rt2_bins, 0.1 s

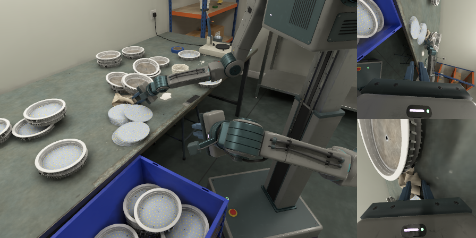R 646 -420 777, 66 -43 -62, -52 34 -79, 28. L 461 173 1003, 24 -83 -51, 10 -50 86, 12. Camera 607 657 1412, -15 -79 -59, -98 19 -1

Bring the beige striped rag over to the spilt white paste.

0 131 126 128 128 128 128 190 128 128 128 128 128 128 226
